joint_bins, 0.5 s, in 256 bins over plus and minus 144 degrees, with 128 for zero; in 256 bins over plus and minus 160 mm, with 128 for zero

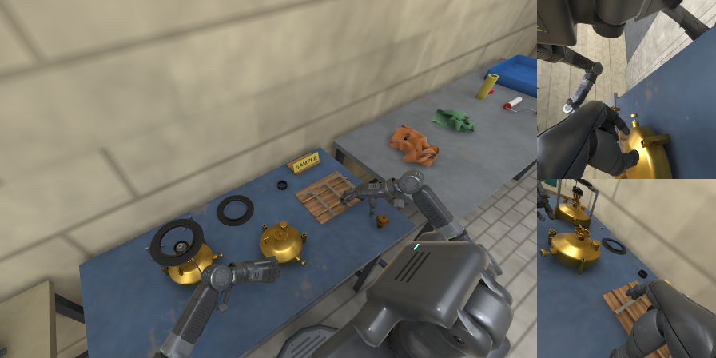R joints -9 47 26 117 80 -78 -19, 360 -361 121, 5 21 -98, 86 49 15, 96, tips 15 -12 123, 23 105 125, 7 106 125, -10 41 65, -21 39 59. L joints 47 48 -62 113 106 -53 -112, 363 41 98, 43 -57 -70, 76 65 -6, 15, tips 15 -26 125, 15 -68 125, 7 -43 74, -10 -40 66, -22 -39 60. Torso joints 360. Base. Camera 39 205 939, 59 -33 -74, -54 -84 -5

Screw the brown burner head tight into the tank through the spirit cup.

119 127 141 128 128 122 119 255 128 128 128 128 128 128 128 128 128 128 128 128 128 128 128 128 128 128 128 128 128 128 40 128 128 128 128 128 128 128 128 128 128 128 128 128 128 128 129 128 128 128
